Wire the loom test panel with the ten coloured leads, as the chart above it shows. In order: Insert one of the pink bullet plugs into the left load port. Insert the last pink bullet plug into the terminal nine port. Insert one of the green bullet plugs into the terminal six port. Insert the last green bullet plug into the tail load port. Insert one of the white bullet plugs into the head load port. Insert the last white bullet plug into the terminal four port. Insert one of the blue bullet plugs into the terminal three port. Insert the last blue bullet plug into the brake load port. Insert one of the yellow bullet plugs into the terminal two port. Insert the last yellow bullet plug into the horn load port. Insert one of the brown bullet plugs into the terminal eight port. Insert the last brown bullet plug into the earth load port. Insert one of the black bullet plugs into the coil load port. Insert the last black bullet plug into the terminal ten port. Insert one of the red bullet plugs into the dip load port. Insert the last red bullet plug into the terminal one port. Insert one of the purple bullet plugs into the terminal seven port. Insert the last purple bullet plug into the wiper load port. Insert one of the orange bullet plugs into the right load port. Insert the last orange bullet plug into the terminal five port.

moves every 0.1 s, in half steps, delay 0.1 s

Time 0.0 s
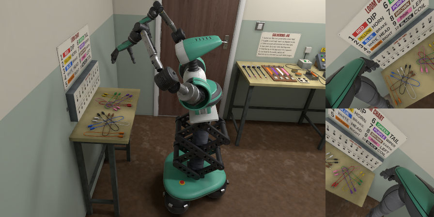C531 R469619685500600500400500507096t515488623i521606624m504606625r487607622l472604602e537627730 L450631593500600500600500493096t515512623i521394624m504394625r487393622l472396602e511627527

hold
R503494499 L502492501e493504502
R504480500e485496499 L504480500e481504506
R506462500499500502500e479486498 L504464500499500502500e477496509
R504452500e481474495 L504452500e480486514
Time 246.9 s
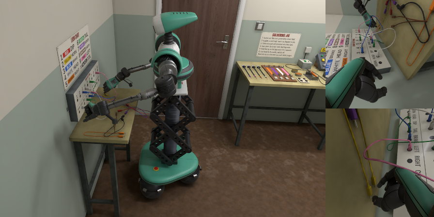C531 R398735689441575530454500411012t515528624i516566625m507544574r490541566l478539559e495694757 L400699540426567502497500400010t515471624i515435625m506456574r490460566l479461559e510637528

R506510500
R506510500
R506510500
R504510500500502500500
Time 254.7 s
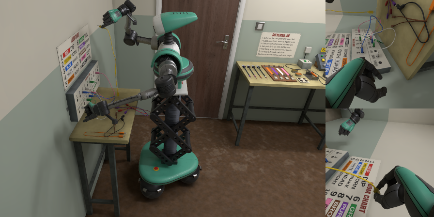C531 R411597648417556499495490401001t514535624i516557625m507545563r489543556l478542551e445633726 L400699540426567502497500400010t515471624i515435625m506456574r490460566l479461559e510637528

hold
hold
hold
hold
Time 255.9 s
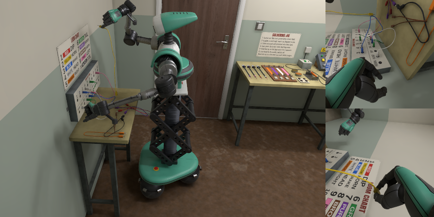C531 R411597648417556499495490401001t514535624i516557625m507545563r489543556l478542551e445633726 L400699540426567502497500400010t515471624i515435625m506456574r490460566l479461559e510637528

hold
hold
hold
hold
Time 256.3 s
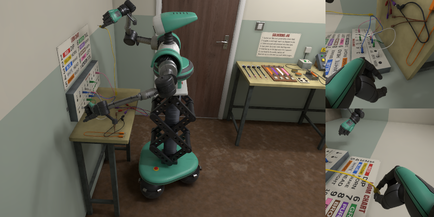C531 R411597648417556499495490401001t514535624i516557625m507545563r489543556l478542551e445633726 L400699540426567502497500400010t515471624i515435625m506456574r490460566l479461559e510637528

hold
hold
hold
hold
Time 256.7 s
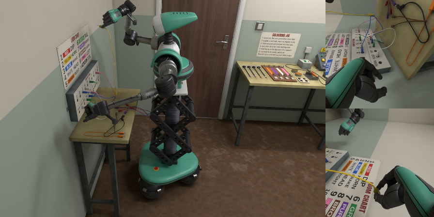C531 R411597648417556499495490401001t514535624i516557625m507545563r489543556l478542551e445633726 L400699540426567502497500400010t515471624i515435625m506456574r490460566l479461559e510637528

hold
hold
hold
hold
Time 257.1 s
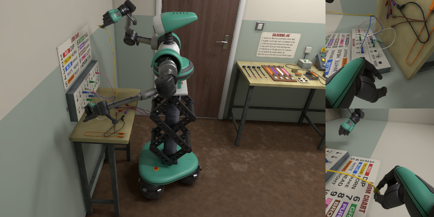C531 R411597648417556499495490401001t514535624i516557625m507545563r489543556l478542551e445633726 L400699540426567502497500400010t515471624i515435625m506456574r490460566l479461559e510637528

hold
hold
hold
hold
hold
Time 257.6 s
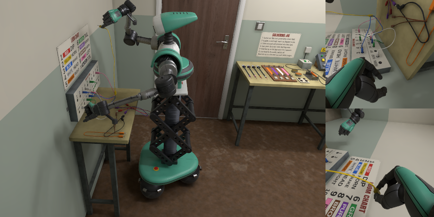C531 R411597648417556499495490401001t514535624i516557625m507545563r489543556l478542551e445633726 L400699540426567502497500400010t515471624i515435625m506456574r490460566l479461559e510637528

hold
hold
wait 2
R516484487500496500500e504472506
R532468473502490501500e507450503
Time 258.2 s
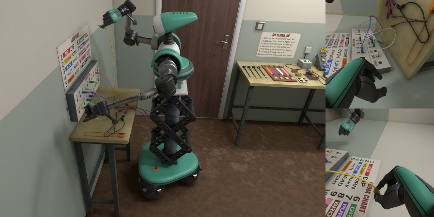C531 R411596648417556499495490401001t514535624i516557625m507545563r489543556l478542551e445633726 L400699540426567502497500400010t515471624i515435625m506456574r490460566l479461559e510637528

R549450461502486501500t502514496i502487495e510430495
R559442447504482501500t502512497i502488496e516422487
R555446435504476501500e521420484
R541456426503472499500t502512496e526424488
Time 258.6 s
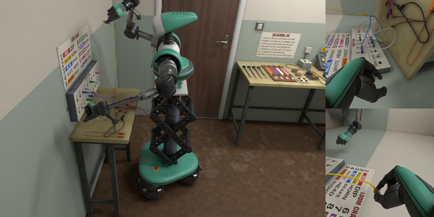C531 R421586638417555491506493400001t513535624i516557625m507545563r489543556l478542551e447620725 L400699540426567502497500400010t515471624i515435625m506456574r490460566l479461559e510637528

R510484418501468496500t503515495i502486494e513460477
R477512414500464496500t503518493i502483492e493504457
R451536411498464493500t503521492i503480491
R434552410498464493500t504524490i504478490
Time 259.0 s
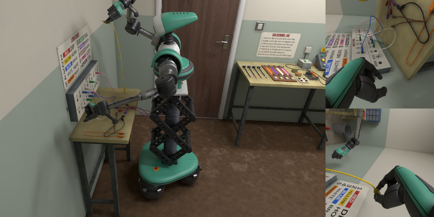C531 R422584619423558472530494405000t513535624i516556625m507545563r489543556l478542551e450610719 L400699540426567502497500400010t515471624i515435625m506456574r490460566l479461559e510637528

R428562413498466493500t505526489i505476489e485542439
R434568415499468491500t507526489i502475488e495520445
R445576419498472493500i503475487e501504453
R457584422498476495500t509526489e505502464
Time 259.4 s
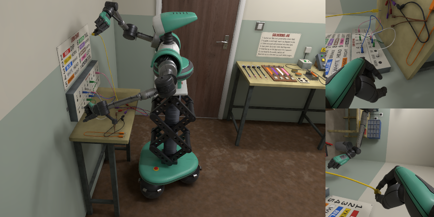C531 R409598599437563455552491415000t510536624i516556625m507545563r489543556l478542551e447617705 L400699540426567502497500400010t515471624i515435625m506456574r490460566l479461559e510637528

R478594428496484499500e502504477
R503602435496494500500e499506497
R533610448496504500500e498494521
R553606462495510502500t510527488i504476488e499486530
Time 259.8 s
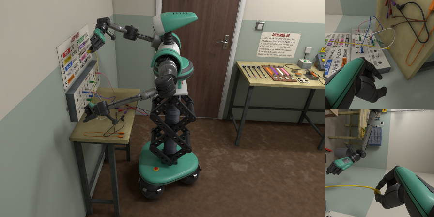C531 R406619584442562448559488420000t511536624i517555625m507545563r489543556l478542551e448618700 L400699540426567502497500400010t515471624i515435625m506456574r490460566l479461559e510637528

R562594477496512505500e505476527
R561578485496514505500e515456516
R557568490497514503500e522446504
R552570492499512502500e511476494
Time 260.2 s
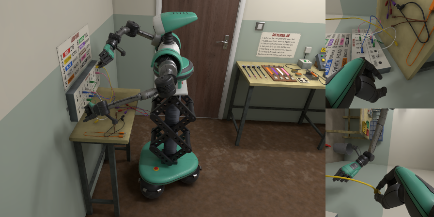C531 R418637579434558452551488415000t512536624i516556625m507545563r489543556l478542551e449612705 L400699540426567502497500400010t515471624i515435625m506456574r490460566l479461559e510637528

R545570494500514500500e487532495
R541570494500516500500t507525490i504479490e470580489
R529576498502522501500t506517494i502486494e470592484
R515596506505530498500t505513496i501491497e481586476
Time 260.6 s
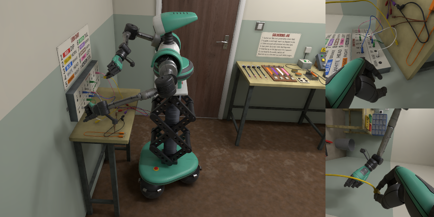C531 R427653578429557460541488410000t514535624i516556625m507545563r489543556l478542551e448616704 L400699540426567502497500400010t515471624i515435625m506456574r490460566l479461559e510637528

R490604515509534493500e487592478
R460598527511534487500t503514495i502488495e492588488
R431590536513534482500t502512496i502488495e497576497
R412580539514532480500t501512496
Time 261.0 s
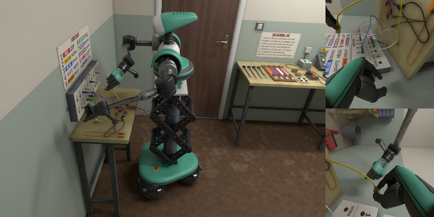C531 R423674583426565482517493402001t516535624i516557625m507545563r489543556l478542551e444636700 L400699540426567502497500400010t515471624i515435625m506456574r490460566l479461559e510637528

R405566536512526481500t501515495i502486494
R403550529508520486500t501518494i503483493
R412530518504514491500t502521492i504480492
R426514508t502523491i504478491
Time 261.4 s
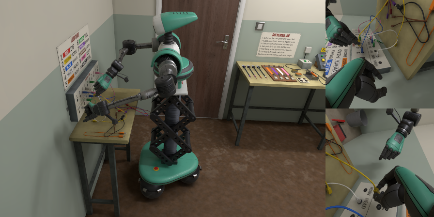C531 R403688591433574501498499400000t515535624i516557625m507545563r489543556l478542551e445643699 L400699540426567502497500400010t515471624i515435625m506456574r490460566l479461559e510637528

R441504503t503525489i503475488
R456500503t506526489i501475487
R473500503t508523491i502478489
R489498500t508515495i501486494
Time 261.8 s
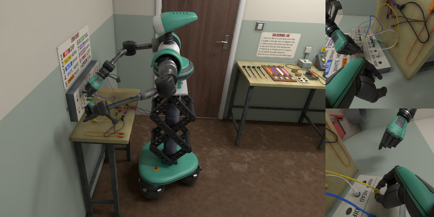C531 R391689592434575502497500400000t511536624i517556625m507545563r489543556l478542551e445645696 L400699540426567502497500400010t515471624i515435625m506456574r490460566l479461559e510637528

Rt507512496i502490496
hold
Rt503513496
Rt501512496
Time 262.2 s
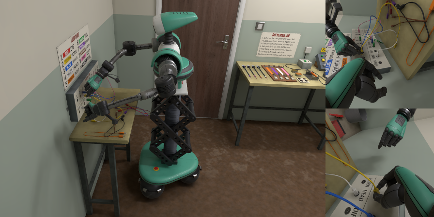C531 R390689592434575501497499400001t516535624i516557625m507545563r489543556l478542551e445645696 L400699540426567502497500400010t515471624i515435625m506456574r490460566l479461559e510637528

hold
hold
hold
hold
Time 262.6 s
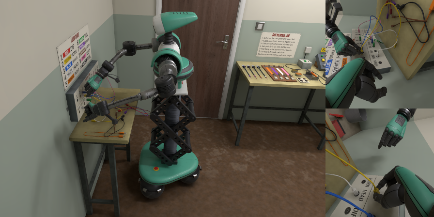C531 R390689592434575501497499400001t516535624i516557625m507545563r489543556l478542551e445645696 L400699540426567502497500400010t515471624i515435625m506456574r490460566l479461559e510637528

hold
hold
R499504504501488496500
R495508507500476494500
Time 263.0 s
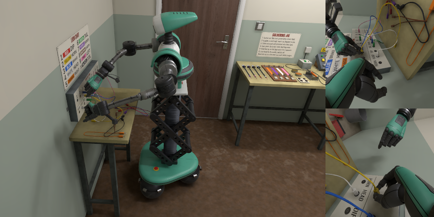C531 R391689591434575501498500400001t516535624i516557625m507545563r489543556l478542551e445645696 L400699540426567502497500400010t515471624i515435625m506456574r490460566l479461559e510637528

R490504505500482496500t501514496i502487495
R487500501t500512496i501488496
R489498500
R489500500i502488496
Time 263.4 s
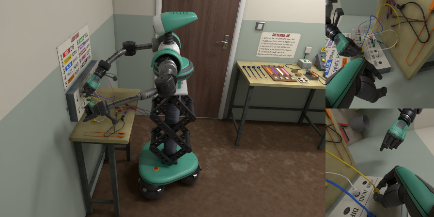C531 R389690592436577495509500400001t515535624i516557625m507545563r489543556l478542551e445645697 L400699540426567502497500400010t515471624i515435625m506456574r490460566l479461559e510637528

R489500500
R491498501
hold
R496498500
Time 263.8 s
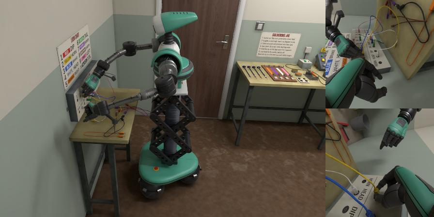C531 R387690592437577495509500400001t514535624i517557625m507545563r489543556l478542551e445646696 L400699540426567502497500400010t515471624i515435625m506456574r490460566l479461559e510637528

R496498500
R496498500t501513496i502486495
Rt501516494i502484493
Rt502519493i503481492
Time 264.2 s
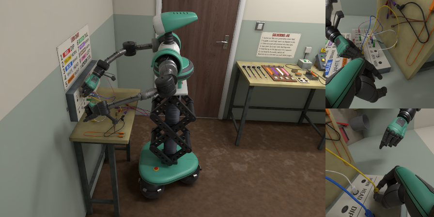C531 R387690592437577494509500400001t515535624i517557625m507545563r489543556l478542551e445646696 L400699540426567502497500400010t515471624i515435625m506456574r490460566l479461559e510637528

R497500501499500502500t502522491i504479490
Rt502524490i504477489
Rt502527488i504474487
hold
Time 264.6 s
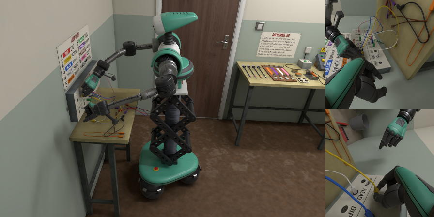C531 R386690592436577494509500400000t515536624i516556625m507545563r489543556l478542551e445646696 L400699540426567502497500400010t515471624i515435625m506456574r490460566l479461559e510637528

hold
Rt503526489
hold
R496500500t503527488i504473486
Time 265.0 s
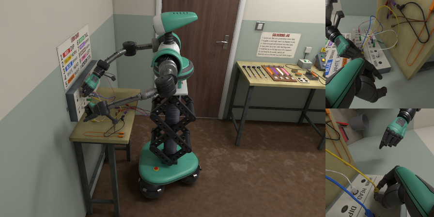C531 R386690592436577494509500400000t514536624i517556625m507545563r489543556l478542551e445646696 L400699540426567502497500400010t515471624i515435625m506456574r490460566l479461559e510637528

R492500499
R492502499499502508500
R495504502498502521500e498512512
R495506502499504530500
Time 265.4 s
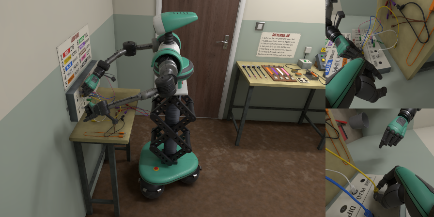C531 R386690592433574494508500400000t515536624i517556625m507545563r489543556l478542551e445646696 L400699540426567502497500400010t515471624i515435625m506456574r490460566l479461559e510637528

R496506500499504532500
R496506500498504533500
R493506502498504533500
R490506503498504533500
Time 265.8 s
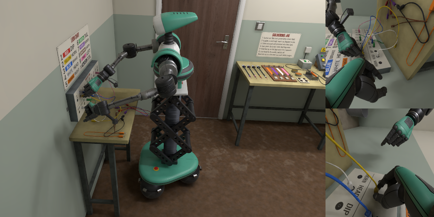C531 R386690592418557495505500400000t515536624i517556625m507545563r489543556l478542551e445650699 L400699540426567502497500400010t515471624i515435625m506456574r490460566l479461559e510637528

R488506504498504533500
R483504506500504523500
R480504507500502511500
R475502510500502504500
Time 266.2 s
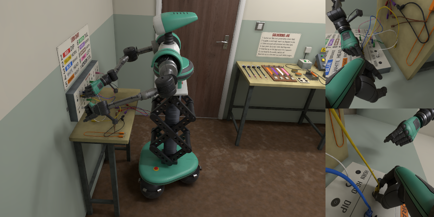C531 R384691592409541496504499400000t514536624i517556625m507545563r489543556l478542551e447657699 L400699540426567502497500400010t515471624i515435625m506456574r490460566l479461559e510637528

R470502510
R472502511
hold
hold
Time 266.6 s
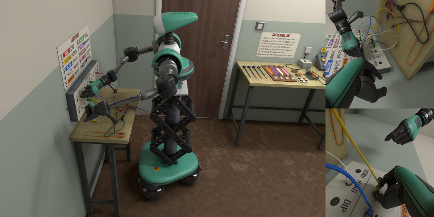C531 R383691592408540496504499400000t514537623i518557625m507545563r489543556l478542551e447658699 L401699540426567502497500400010t515471624i515435625m506456574r490460566l479461559e510637528

hold
hold
hold
R486502510t502515495i502484493 Lt500501500i499499500
R494502511t500501500i500498500
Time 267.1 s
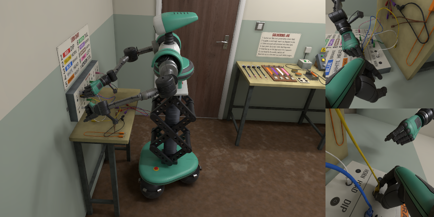C531 R383691592408540496504499400000t514537623i518557625m507545563r489543556l478542551e447658699 L401699540426567502497500400010t515471624i515435625m506456574r490460566l479461559e510637528

R501502509t500499500i499500500 Li500499500
R510500508t500498500i499500500e502512507
R528490506t500497500i500500499e504520512
R548478508t500496500i500499499
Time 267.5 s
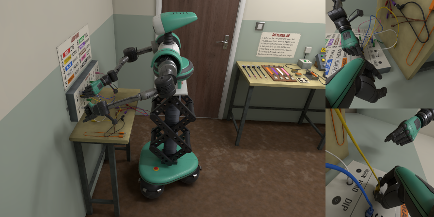C531 R384691593408540497503500400002t514536623i517562626m507545563r489543556l478542551e447659700 L400699540426567502497500400012t515472624i515434625m506456574r490460566l479461559e510637528

R567464528497500492500t500494500i499501498m500499504r500499502l500499501
R572458553495500485500m500498507r500498506l501498505
R558464578491500479500t501496501i499503500m500499509r500498504l500499504
R541474595490500475500m500498504r501497504l501498504
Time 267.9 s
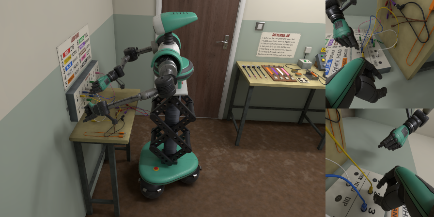C531 R397685598410544496503497400008t514531623i516563625m507544566r490542558l478541552e446660709 L400699540426567502497500400012t515472624i515434625m506456574r490460566l479461559e510637528

R527486604489500472500i499500501m500499503r501498504l501499504
R519492608488500470500i499500500m499500502l501499504e521488613
R514498610488498470500m499501503r500500502e531482615
R511498611488498470500r500500502l500500502e542478614
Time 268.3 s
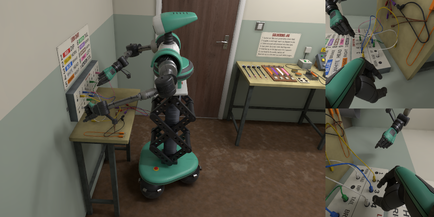C531 R404682619421560491502488401010t515529624i515565626m507542572r491539563l479539558e449659732 L400699540426567502497500400012t515472624i515434625m506456574r490460566l479461559e510637528

R507502610487498472500e552476610
R505502611489496472500m500501501
R503504610491498477500r499501501
R501504610496500483500 L501502503
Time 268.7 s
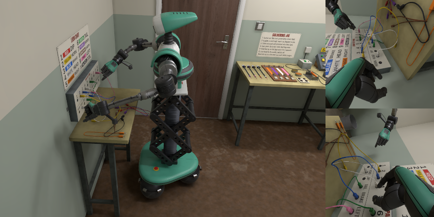C531 R406683643435574484501479402010t515529624i515565625m506543574r491539565l479539560e459654756 L400699540426567502497500400012t515472624i515434625m506456574r490460566l479461559e510637528

R499506609 L505510521501506496500
R499508609502500494500 L511522543501514492500
R499510609504502500500 L516534566501522485500
R499510609506502502500 L521544581502528484500
